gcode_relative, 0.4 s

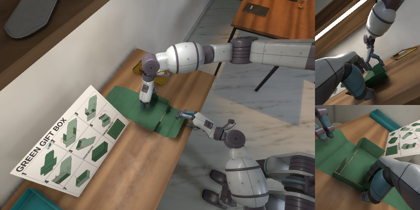R 700 -120 23, -1 -23 -97, 4 97 -23, 41, tips 21 19 153, 30 78 151, 6 84 151. L 472 -79 51, 72 0 -69, -69 0 -72, 68, tips 21 -14 153, 30 -102 155, 6 -102 154. Base. Camera 415 285 830, 26 -43 -87, -89 -46 -3

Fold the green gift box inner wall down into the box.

T1 G91 G1 X0.0 Y0.0 Z0.0 A0.0 B0.0 C0.0 S46.8
T2 G91 G1 X26.0 Y0.4 Z-0.2 A0.0 B0.0 C0.0 S73.4
T2 M100 (thumb) -0.2 2.7 0.0
T2 M100 (index) 0.1 -2.8 0.0
T2 M100 (middle) 0.1 -2.8 -0.1
